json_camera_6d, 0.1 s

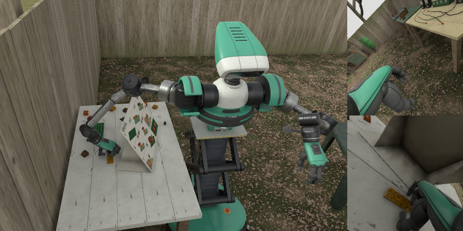R -356 223 1434, -6 84 55, 97 -7 21, 28, tips 16 17 106, 16 76 107, 6 44 74, -10 40 66, -21 39 60. L 524 236 1027, -6 83 55, -18 -55 81, 53, tips 15 -13 124, 24 -81 126, 6 -81 125, -10 -40 66, -21 -39 60. Base. Camera 1001, 5 -83 -55
{"right": {"position": [-0.356, 0.223, 1.434], "rotation": [-0.217, -0.545, 0.810, 0.974, -0.070, 0.214], "gripper": 0.028, "thumb": [0.016, 0.017, 0.106], "index": [0.016, 0.076, 0.107], "middle": [0.006, 0.044, 0.074], "ring": [-0.010, 0.040, 0.066], "little": [-0.021, 0.039, 0.060]}, "left": {"position": [0.524, 0.236, 1.027], "rotation": [-0.983, 0.053, -0.178, -0.177, -0.554, 0.813], "gripper": 0.053, "thumb": [0.015, -0.013, 0.124], "index": [0.024, -0.081, 0.126], "middle": [0.006, -0.081, 0.125], "ring": [-0.010, -0.040, 0.066], "little": [-0.021, -0.039, 0.060]}, "base": [0.000, 0.000, 0.000]}

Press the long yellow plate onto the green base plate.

{"right": {"position": [-0.357, 0.225, 1.435], "rotation": [-0.218, -0.544, 0.810, 0.974, -0.070, 0.215], "gripper": 0.028, "thumb": [0.016, 0.017, 0.106], "index": [0.016, 0.077, 0.107], "middle": [0.006, 0.044, 0.074], "ring": [-0.010, 0.040, 0.067], "little": [-0.021, 0.039, 0.060]}, "left": {"position": [0.524, 0.236, 1.027], "rotation": [-0.983, 0.053, -0.178, -0.177, -0.554, 0.813], "gripper": 0.053, "thumb": [0.015, -0.013, 0.124], "index": [0.024, -0.081, 0.126], "middle": [0.006, -0.081, 0.125], "ring": [-0.010, -0.040, 0.066], "little": [-0.021, -0.039, 0.060]}, "base": [0.000, 0.000, 0.000]}
